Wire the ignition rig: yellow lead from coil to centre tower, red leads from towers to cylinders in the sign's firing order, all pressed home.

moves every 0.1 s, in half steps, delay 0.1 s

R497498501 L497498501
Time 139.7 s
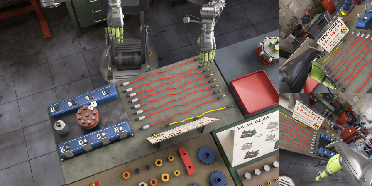C567 R482783452501600501509501400096t515488623i521606624m504606625r487607622l472604602e403740468 L582793428500600500492500600096t515512623i521394624m504394625r487393622l472396602e608793505

E490501
E468505
L497496503 E444508
R497498503 E433510
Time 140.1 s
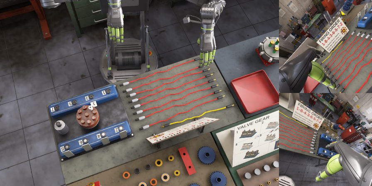C567 R482783452501600501509501400096t515488623i521606624m504606625r487607622l472604602e403740468 L582794428500600500492499600096t515512623i521394624m504394625r487393622l472396602e608793505

E445508
hold
hold
hold
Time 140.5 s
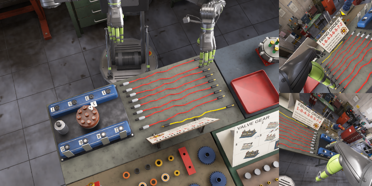C567 R482783452501600501509501400096t515488623i521606624m504606625r487607622l472604602e403740468 L582793428500600500492500600096t515512623i521394624m504394625r487393622l472396602e608793505

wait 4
Lm500502500
Li498500500m500519499r500511501l500502501
Li496500500m500544485r500542494l502524507
Li495500500m502556462r502564467l506554496
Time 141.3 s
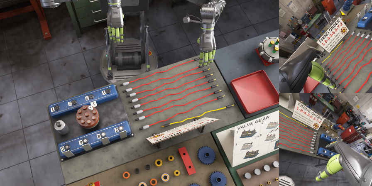C567 R482783452501600501509501400096t515488623i521606624m504606625r487607622l472604602e403740468 L582793428500600500492500600096t515512623i521394624m504399625r487395622l472396602e608793505

Lm502543456r503552448l507562468
Li498500500m502519468r502524454l504539454
Lr501504475l502513462
Lm500501494l500499483
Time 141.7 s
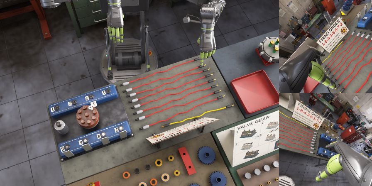C567 R482783452501600501509501400096t515488623i521606624m504606625r487607622l472604602e403740468 L582793428500600500492500600071t515512623i516396624m506456582r490460575l478462578e608793505

Lm500500495r500500498
Rm500498500 Lr500500498l501500498
Ri498500500m500481499r500489501l500498501
Ri496500500m500456485r500458494l502476507
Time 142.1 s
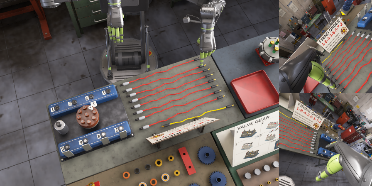C567 R482783452501600501509501400096t515488623i521606624m504606625r487607622l472604602e403740468 L582793428500600500492500600072t515512623i516395624m506456575r490460567l478461561e608793505

Ri495500500m502444462r502436467l506446496
Rm502457456r503448447l507438468
Ri498500500m502481468r502476454l504461454
Rm501495486r501496475l502487462
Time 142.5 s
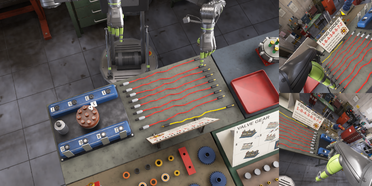C567 R482783452501600501509501400074t515488623i516605624m505548592r489543592l477551599e403740468 L582793428500600500492500600072t515512623i516395624m506456574r490460566l479461560e608793505

Rm500499494r500500493l500501483
Rm500500495
R498494502r500500498l501500498 L498492502
R498482502e500482500 L498480502e500482500
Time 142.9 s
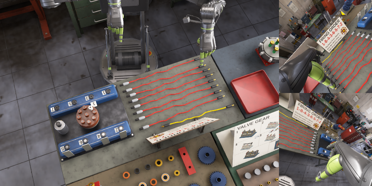C567 R482783452501600501509501400072t515488623i516605624m506543576r490540568l478539561e403740468 L582793428500600500492500600072t515512623i516395624m506456574r490460566l479461560e608793505

R498468502e500468498 L498468502e500470502
R498466502e500468498 L498466502e500468502
R496482502e500482498 L496480502e500482500
hold
